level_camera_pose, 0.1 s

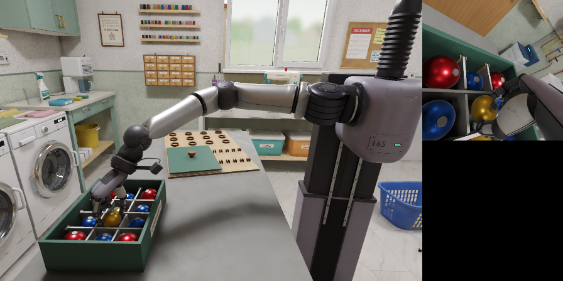R -238 372 472, 1 100 -1, -71 0 -70, 23, tips 12 14 104, 13 64 106, 5 36 58, -8 35 51. Base. Camera 1315, 1 34 94, 100 -2 0
R440593368501600499429500430023t500500500i500500500m500500500r500500500 B500500500

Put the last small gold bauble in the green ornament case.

R440596368501600499429500430021t500501500i500499500
